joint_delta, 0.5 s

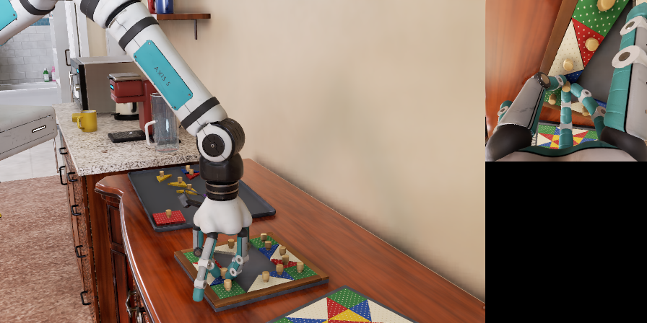R joints 6 53 88 0 39 -15, 649 -59 31, 0 0 -100, 99 15 0, 11, tips 0 -13 147, 108 -35 134, 9 11 147, -8 11 147, -104 -34 136. Torso joints 883. Camera 875 -911 499, -21 94 -28, 98 21 -1

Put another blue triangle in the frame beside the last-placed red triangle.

R501503497500500500504t500497500i500500500m501501500r499501500l500500500
